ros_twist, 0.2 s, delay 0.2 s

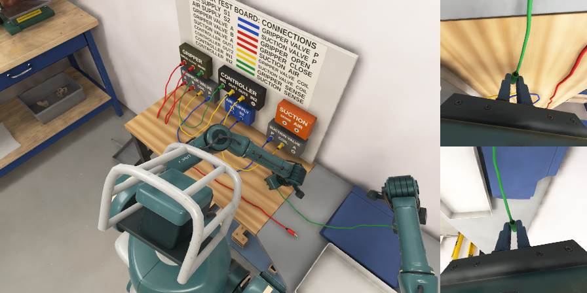R 514 -430 253, 13 -48 -87, 97 22 3, 13. L 514 26 43, 15 48 -86, -95 30 0, 13. Base. Camera -76 -231 1105, 44 39 -81, 65 -76 -1

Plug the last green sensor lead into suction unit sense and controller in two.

right_twist: {linear: {x: 0.038, y: 0.239, z: 0.003}, angular: {x: 0.07, y: -0.23, z: 0.58}}
right_gripper: {position: 0.000}
left_twist: {linear: {x: 0.036, y: 0.091, z: 0.093}, angular: {x: -0.01, y: -0.01, z: -0.56}}
left_gripper: {position: 0.000}
cmd_vel: {linear: {x: 0.000, y: 0.000}, angular: {z: 0.00}}
